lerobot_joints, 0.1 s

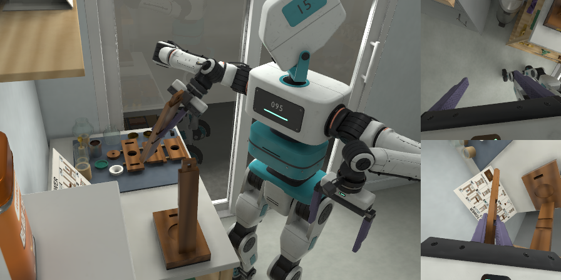R joints 112 44 -84 127 70 -104 51, 488 -206 380, 67 -22 -71, -23 85 -48, 20. L joints 142 83 -125 124 -76 100 -139, 329 369 267, 0 0 -100, 0 -100 0, 128. Torso joints 385. Base. Camera 1129 647 1042, -60 -58 -54, -72 69 5
{"right_j1.pos": 111.6, "right_j2.pos": 44.3, "right_j3.pos": -84.2, "right_j4.pos": 126.6, "right_j5.pos": 69.8, "right_j6.pos": -103.8, "right_j7.pos": 51.4, "right_grip.pos": 15, "left_j1.pos": 142.0, "left_j2.pos": 82.6, "left_j3.pos": -125.2, "left_j4.pos": 124.0, "left_j5.pos": -75.7, "left_j6.pos": 100.3, "left_j7.pos": -139.3, "left_grip.pos": 100, "t1.pos": 385.4, "forward.pos": 0.0, "left.pos": 0.0, "turn_left.pos": 0.0}

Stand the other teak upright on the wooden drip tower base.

{"right_j1.pos": 111.2, "right_j2.pos": 41.8, "right_j3.pos": -88.2, "right_j4.pos": 128.1, "right_j5.pos": 67.6, "right_j6.pos": -103.2, "right_j7.pos": 65.4, "right_grip.pos": 0, "left_j1.pos": 142.0, "left_j2.pos": 82.7, "left_j3.pos": -125.2, "left_j4.pos": 124.1, "left_j5.pos": -75.7, "left_j6.pos": 100.3, "left_j7.pos": -139.3, "left_grip.pos": 100, "t1.pos": 385.9, "forward.pos": 0.0, "left.pos": 0.0, "turn_left.pos": 0.0}
